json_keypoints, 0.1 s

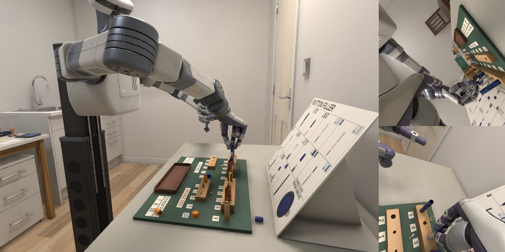R 542 -44 899, 0 0 -100, 71 71 0, 2, tips 16 39 124, 23 53 125, 6 58 125, -10 42 56, -22 42 51. L 476 111 974, 76 -65 0, 65 76 0, 96, tips 15 12 123, 23 -106 124, 6 -106 125, -10 -40 66, -21 -39 60. Base. Camera 570 -825 1121, -22 96 -18, 97 22 -3
{"right": {"points": [541.9, -43.8, 1019.2, 534.0, -51.4, 899.3, 549.5, -35.9, 899.2], "thumb": [15.8, 38.7, 123.9], "index": [23.1, 52.8, 125.0], "middle": [5.5, 58.5, 124.8], "ring": [-10.0, 42.3, 56.1], "little": [-22.0, 42.0, 50.9]}, "left": {"points": [385.0, 188.3, 974.0, 514.0, 154.9, 974.1, 438.9, 66.4, 974.2], "thumb": [15.1, 12.3, 123.0], "index": [23.2, -105.6, 124.3], "middle": [6.0, -106.2, 125.3], "ring": [-9.8, -40.1, 66.0], "little": [-21.3, -38.6, 59.7]}, "base": [0.0, 0.0, 0.000]}

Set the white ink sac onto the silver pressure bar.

{"right": {"points": [542.6, -42.9, 1036.2, 535.2, -49.4, 916.2, 549.4, -35.3, 916.3], "thumb": [16.1, 47.3, 121.4], "index": [23.0, 50.9, 124.1], "middle": [6.1, 52.5, 122.3], "ring": [-10.5, 41.8, 56.7], "little": [-21.6, 42.0, 50.7]}, "left": {"points": [384.7, 188.1, 974.1, 513.7, 154.7, 974.2, 438.6, 66.2, 974.3], "thumb": [15.1, 12.0, 123.1], "ring": [-9.9, -40.8, 66.5], "little": [-21.1, -38.7, 59.7]}, "base": [0.0, -0.2, 0.000]}
